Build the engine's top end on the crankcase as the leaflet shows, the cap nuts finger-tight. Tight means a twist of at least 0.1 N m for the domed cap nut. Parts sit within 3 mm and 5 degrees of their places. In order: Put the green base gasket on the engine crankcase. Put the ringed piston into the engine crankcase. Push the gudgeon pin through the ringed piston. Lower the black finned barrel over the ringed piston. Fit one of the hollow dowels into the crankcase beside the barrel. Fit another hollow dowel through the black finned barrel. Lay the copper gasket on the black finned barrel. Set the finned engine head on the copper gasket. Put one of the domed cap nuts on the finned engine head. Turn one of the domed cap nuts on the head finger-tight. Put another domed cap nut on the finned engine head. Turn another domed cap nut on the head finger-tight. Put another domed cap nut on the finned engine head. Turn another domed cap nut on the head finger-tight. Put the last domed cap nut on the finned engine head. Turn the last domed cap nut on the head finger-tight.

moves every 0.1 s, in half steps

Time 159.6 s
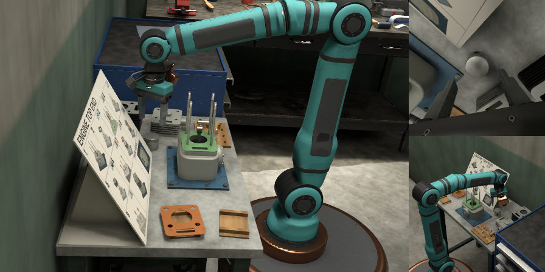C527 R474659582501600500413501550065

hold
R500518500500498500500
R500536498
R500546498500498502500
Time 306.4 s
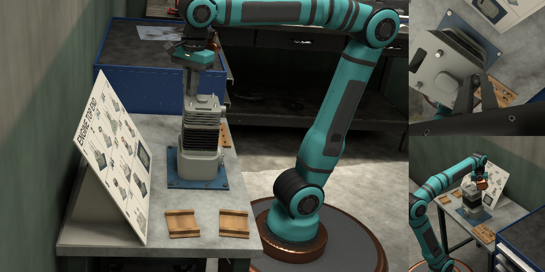C527 R501627564500600501420499560012

hold
hold
hold
R502498498500488500510
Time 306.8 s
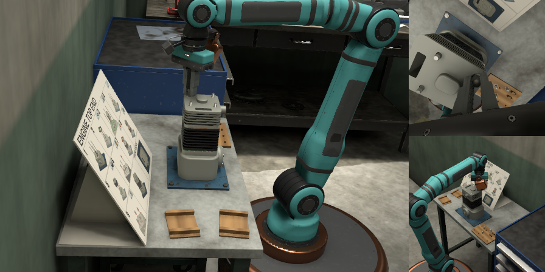C527 R501627563500600501422500563016

R502498498500470500507
R502498498500432500500
R502498500500398500500
R502498500500374500500
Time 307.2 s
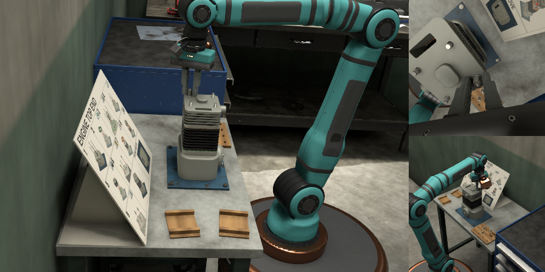C527 R501627563500600500403500522019

R502498502500368500500
R502498502500368500500
R502498502500368500500
R502498500500368500500
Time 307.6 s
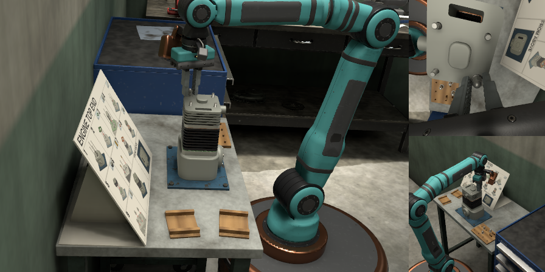C527 R501627563500600500418500443019

R502498500500368500500
R502498500498368500500
R502498500498368500500
R502498500498366500500
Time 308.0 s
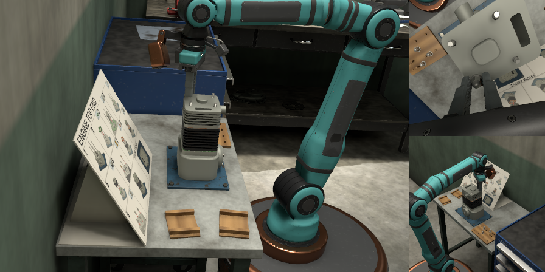C527 R501627563500600500487500401019

R502498500500366500500
R502498502500368500500
R502498502500368500500
R502498502500368500500
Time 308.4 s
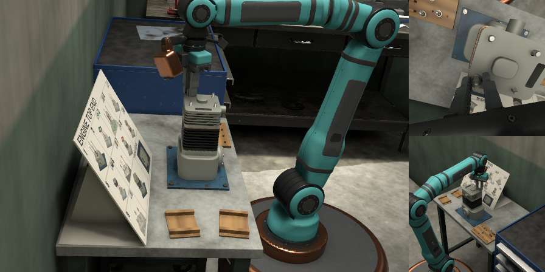C527 R501627563500600500565500424019

R502498500500368500500
R502498500500368500500
R502498500498368500500
R502498500500366500500
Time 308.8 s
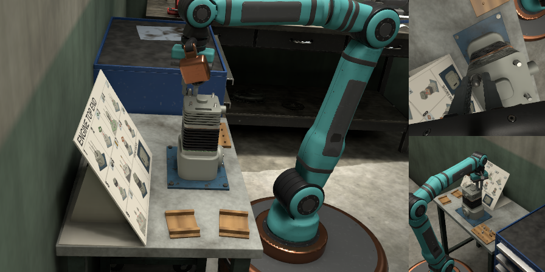C527 R501627563500600500600500498019

R502498502500366500500
R502498500500368500500
R502498502500368498500
R502498500500370498500
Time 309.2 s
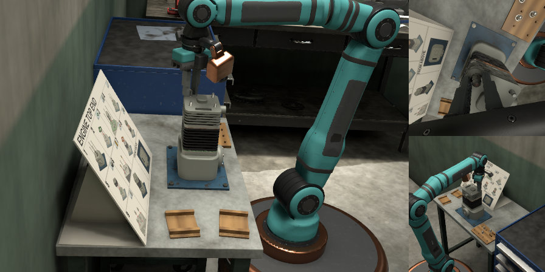C527 R501627563500600500569500573019

R502498500500384500500
R502498500500406500500
R502498500500438500500
R502498500502464500481
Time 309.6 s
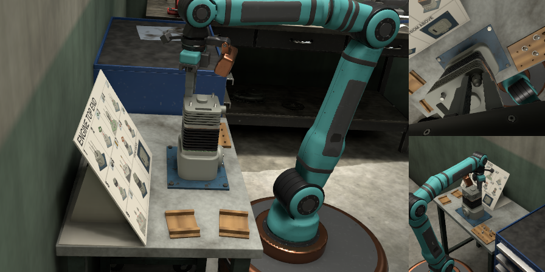C527 R501627563500600500520500598017

R502500500500484500500
hold
hold
R502498500500506500500
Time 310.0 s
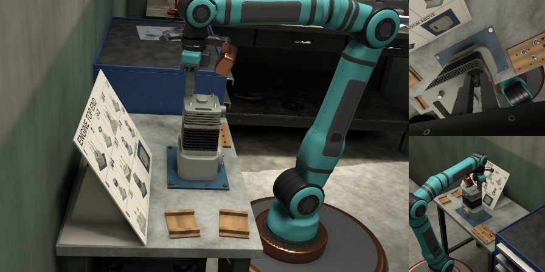C527 R501627563500600500516500599012

R502498500500540500500
R502500500500584500500
R502500500500618500500
R502500500500628500500
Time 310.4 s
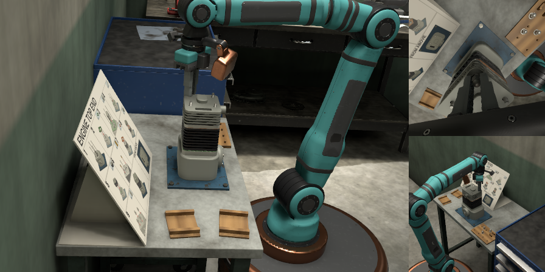C527 R501627563500600500563500578012

R502500500500628500500
R502500500500628500500
R502500500500628500500
R502500500500630500500
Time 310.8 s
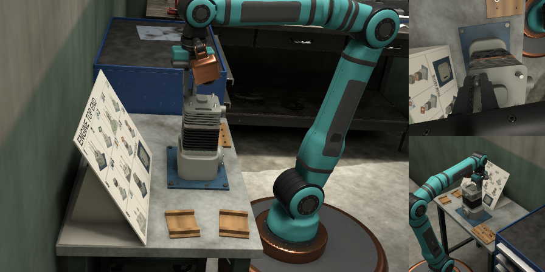C527 R501627563500600500600500508012

R504500502500630500500
R504500502500628500500
R504500502500628500500
R504500502500628500500
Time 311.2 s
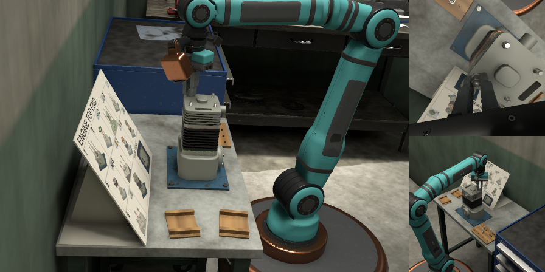C527 R500627563500600500574500433012

R504500500500630500500
R506500500500628500500
R506500500500628500500
R506500500500628500500
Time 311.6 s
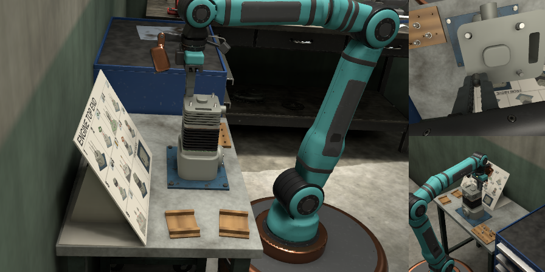C527 R500627563499600500503500400012

R506500500500630498500
R506500500500628498500
R506500498500628498500
R506500498500628500500
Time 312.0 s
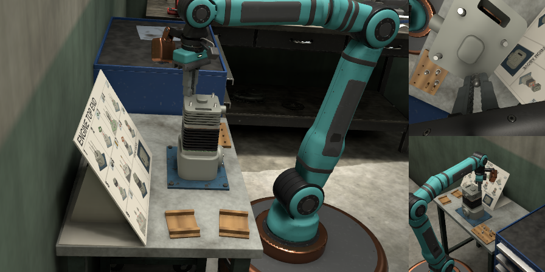C527 R500627564500600500429500429012

R506500498500630500500
R504500498500624500500
R504500498498590498500
hold
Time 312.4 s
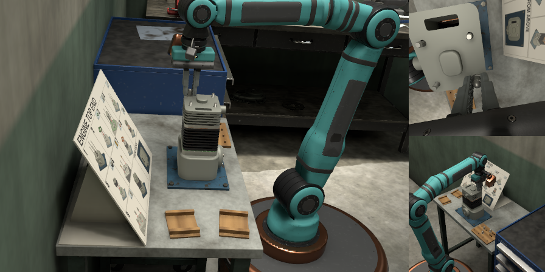C527 R501627563500600500401500489014

hold
R504500500500502500500
hold
hold
R504500500500500500510
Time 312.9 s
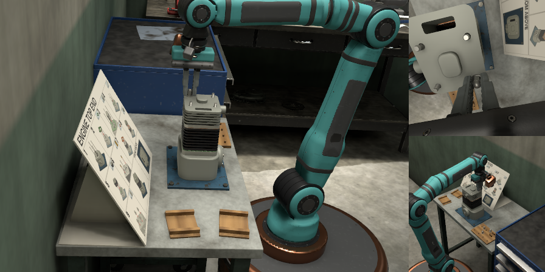C527 R501627563500600500400500491014

R504500500500500500506
hold
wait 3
R502474500
R502454504500498502500
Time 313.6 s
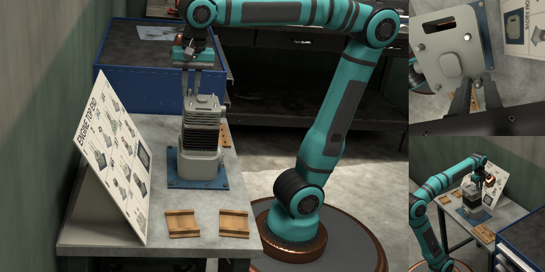C527 R501626563500600500400500491020

R503448520498486508500
R506464540497470518500
R507488558498454534500
R508506568503442548500
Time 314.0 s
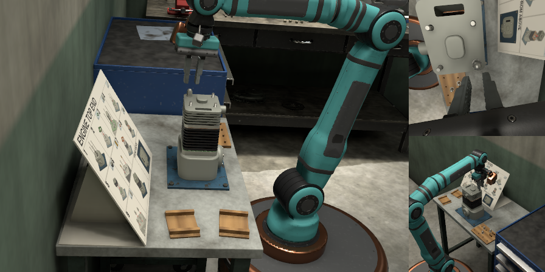C527 R501619569490599498403490476020

R506516570509434558500
R504522568518430561500
R504528566531424556500
R508534568543420548500
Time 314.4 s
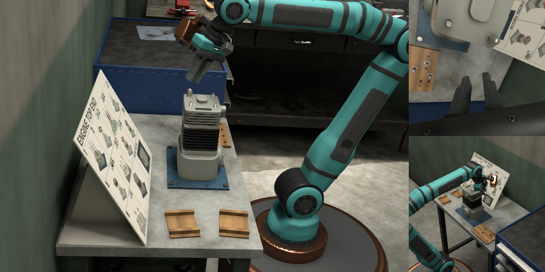C527 R502623581458591495431465437020

R512538567554414531500
R514544569561412516500
R514550565566412506500
R514552563566412500500
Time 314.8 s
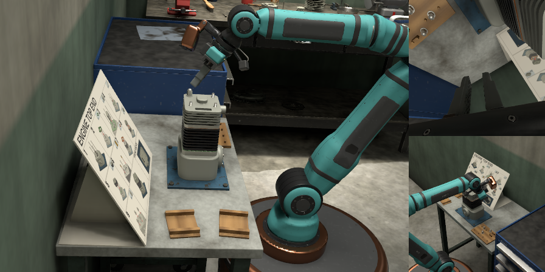C527 R504631593447585499481487403020

R516556561566410496500
R516560559566410490500
R517564555559410478500
R519566549548414465500
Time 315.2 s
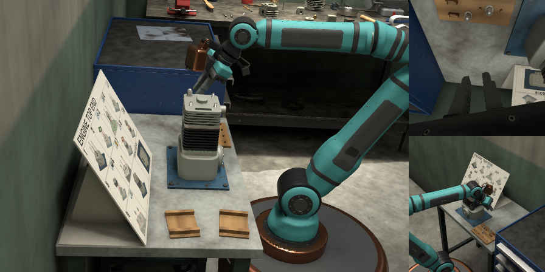C527 R507642604450587505537526411020

R521568543535420452500
R520570535523426445500
R520572529513430441500
R519574523505436442500
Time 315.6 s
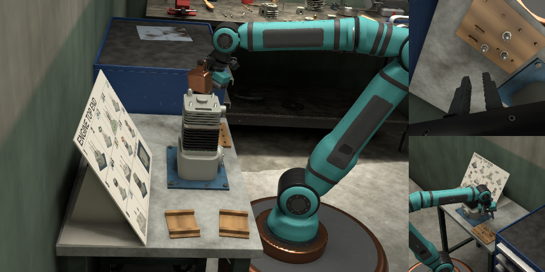C527 R510655611478597503581520445020

R517570517499448454500
R511560509498460470500
R506538504499476486500
R504518500
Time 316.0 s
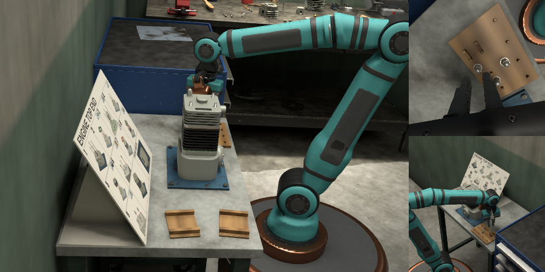C527 R512666613499600500595501470020

R502502500500498498500
R502498500
hold
R502498500
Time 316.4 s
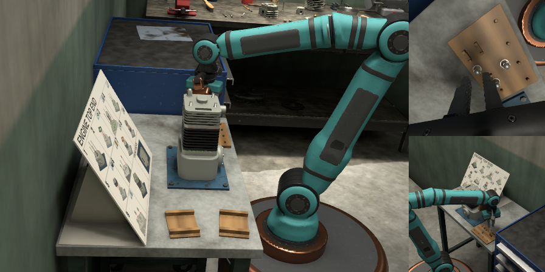C527 R513667613500600500596500471020

R502514498
R500532498
R500542498
R502538498
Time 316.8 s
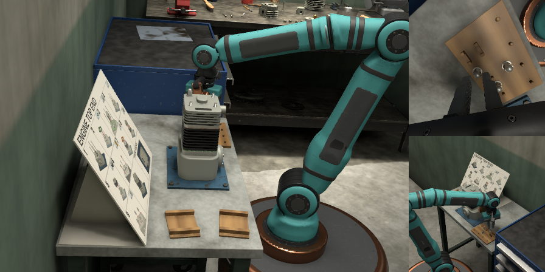C527 R512672613500600500596500471020

R502532498
R502528500
R502520500
hold
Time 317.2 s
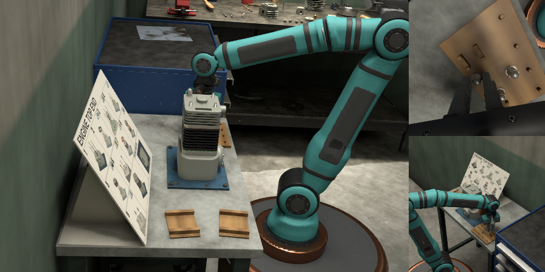C527 R512677613500600500596500471020

R502500500
hold
hold
R502498500500498500481
hold
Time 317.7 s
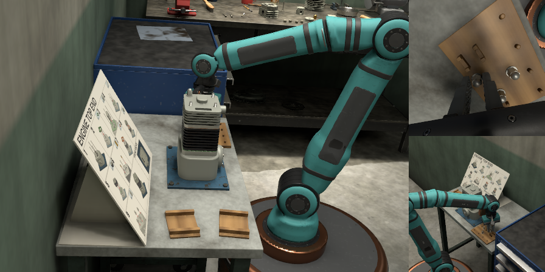C527 R512678612500600500596500471014

hold
hold
R502488500
R500462500
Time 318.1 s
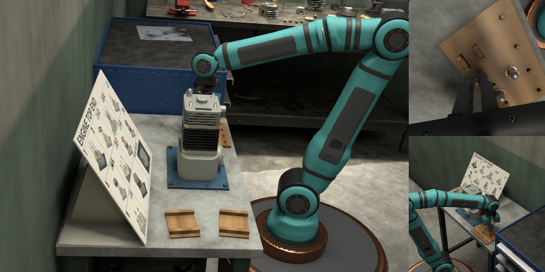C527 R512677612500600500596500471012

R502428496500494500500
R501394486500482500500
R504372472500468500500
R505364454500456500500
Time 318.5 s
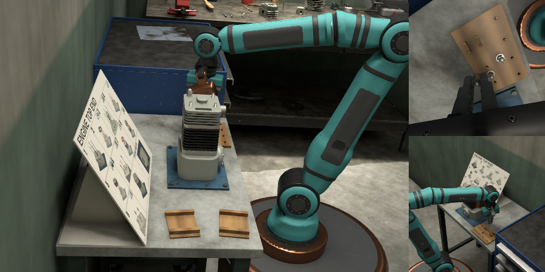C527 R513658609500600500599500484012

R506368438500444500500
R505376424500432500500
R509384413498424500500
R508394405498418498500
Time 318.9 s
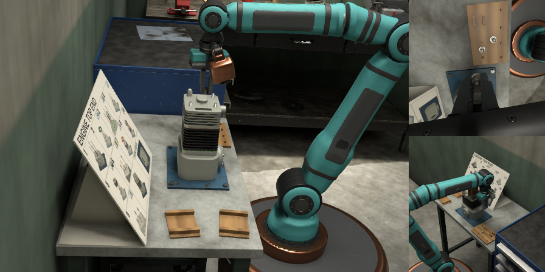C527 R514636595500600500597500526012

R510404397498412498500
R509416389500408498500
R511428381498408500500
R513440375498408500500
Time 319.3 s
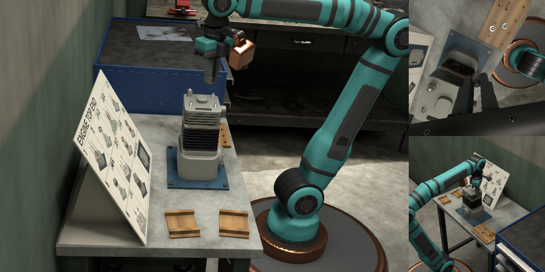C527 R515621575500600501567500574012

R514458371498412498500
R516480367498418498500
R513506377498432498500
R511530409498450500500
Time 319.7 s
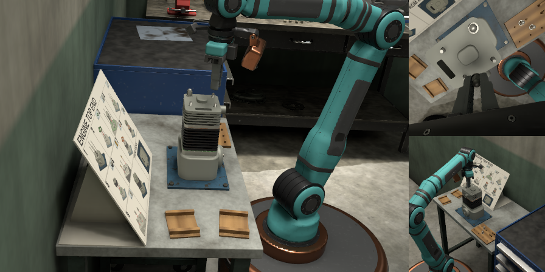C527 R518618553500600501525499597012

R507538446498470500500
R507528476498486500500
R504512492
hold
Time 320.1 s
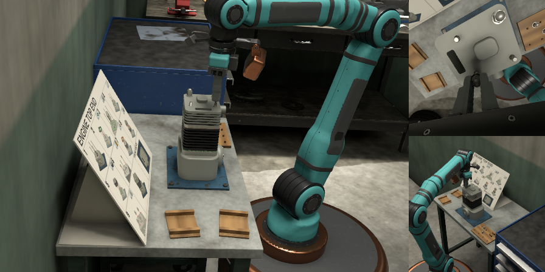C527 R518622548500600500516500599012

hold
R502500500
R502502500
R502506500
R502508502
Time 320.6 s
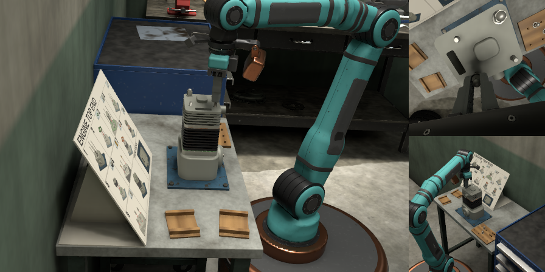C527 R518623548500600500516500599012

R504510502
R504508502
R502508500
R500506500
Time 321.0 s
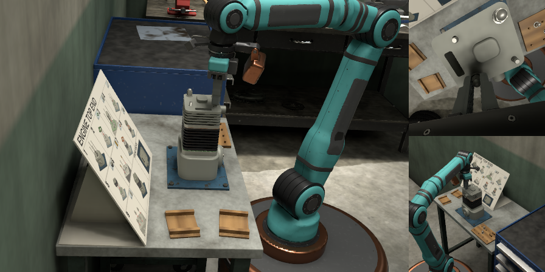C527 R518625548500600500516500599012

R502504500
R502502500
hold
hold
R502502500500546500500
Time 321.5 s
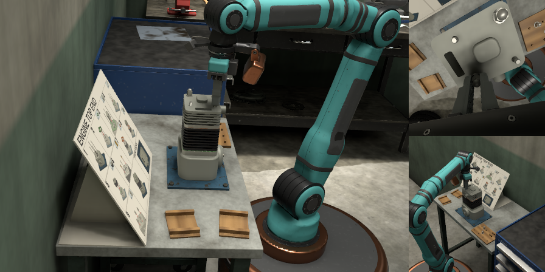C527 R518625548500600500517500599012

R502500500500592500500
R502500500500626500500
R502500500500632500500
R502500500500632500500
